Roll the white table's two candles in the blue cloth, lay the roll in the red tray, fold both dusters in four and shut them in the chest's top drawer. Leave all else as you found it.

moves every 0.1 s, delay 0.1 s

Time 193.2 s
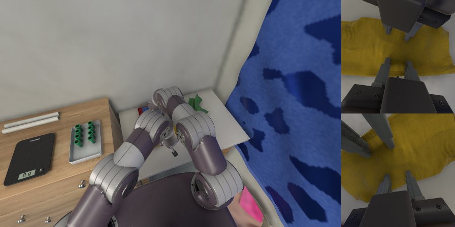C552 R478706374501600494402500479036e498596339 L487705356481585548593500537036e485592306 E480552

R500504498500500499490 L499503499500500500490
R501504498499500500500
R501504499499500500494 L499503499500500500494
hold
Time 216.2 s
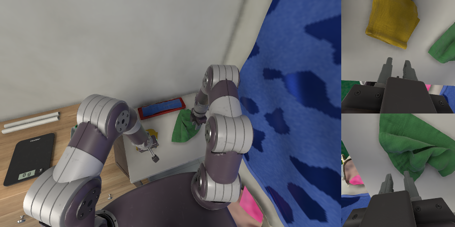C552 R539684368500600500463500593028e537569332 L473686333507596526592483536028e462565296 E480552

R524501507500490500500 L512503509497498500500
R516500505500493499500 L508502505498499500500
L503501501
hold
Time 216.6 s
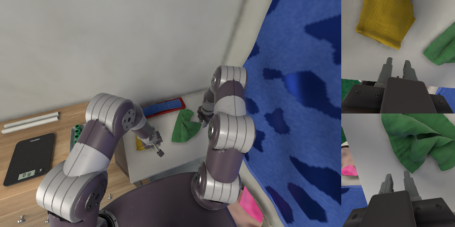C552 R549685371500600500450500587028e542570333 L478686336508597521590484540028e464567298 E480552

hold
R499502503501496500500 L507502504499499500500
R499505507501491500500 L514504509497498500500
R498507509500489500500 L518505512496497500500
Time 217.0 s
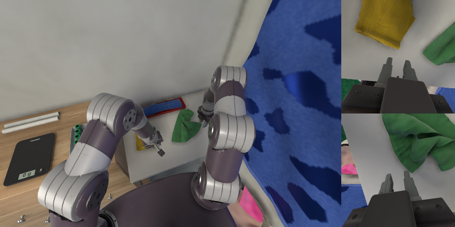C552 R549685372500600500448500585028e543571333 L479687337508598521590484541028e466567299 E480552

R497508509500488500500 L520506512495496500497
R497508509500487500500 L521507512495496500500
R497509509500487500497 L520509512495496500500
R497511510500486500500 L521511514496496501500
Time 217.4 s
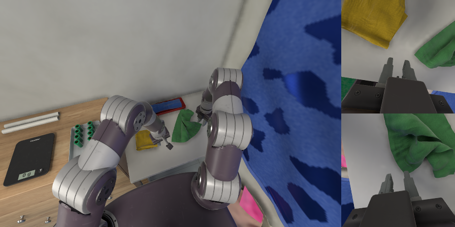C552 R548688377500600500432501573026e542576337 L489690343506599513587489547025e471575303 E480552

R497513510501485500500 L521512515496495501500
R497513509501486501500 L520513513496495501500
R496513509501486501500 L518514512496495501500
R496514508500487500500 L517515512497495501500
